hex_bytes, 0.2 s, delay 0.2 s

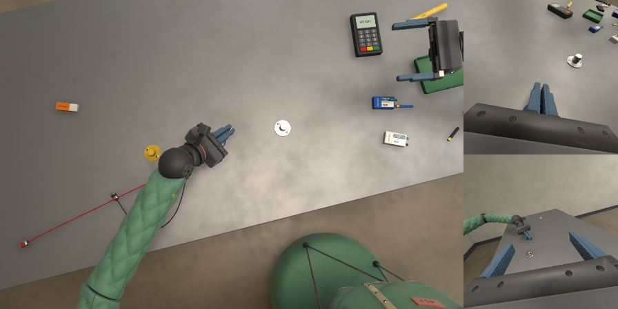R 382 845 350, -99 13 -5, -5 -4 100, 110. L -11 1076 214, 62 58 53, 65 0 -76, 5. Camera 1951, 0 99 13, 100 0 0

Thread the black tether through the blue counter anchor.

8047FB8008008008000008BA7CD8F58437F97D4FF8
